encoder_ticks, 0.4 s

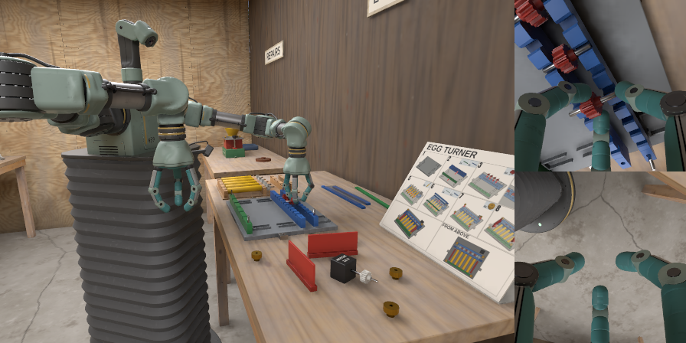R joints 109 67 -106 136 -116 104 -81, 340 -297 164, 0 0 -100, 43 -90 0, 37, tips 0 -26 146, 23 13 147, -23 13 147. L joints 76 29 -81 87 -139 112 52, 541 146 59, -1 0 -100, 86 52 -1, 27, tips 0 25 147, 17 -9 146, -18 -9 147. Torso joints 410. Base. Camera 728 -919 387, -29 93 -21, 96 29 -2
3293,2808,842,3592,725,3233,1131,37,0,-26,146,23,13,147,-23,13,147,2915,2374,1130,3041,472,3327,2637,27,0,25,147,17,-9,146,-18,-9,147,410,0,0,2048

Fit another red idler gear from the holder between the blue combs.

3293,2807,842,3592,725,3233,1131,36,0,-26,146,22,13,147,-23,13,147,2906,2372,1130,3035,470,3321,2640,12,0,26,147,7,-7,142,-9,-7,144,410,0,0,2048
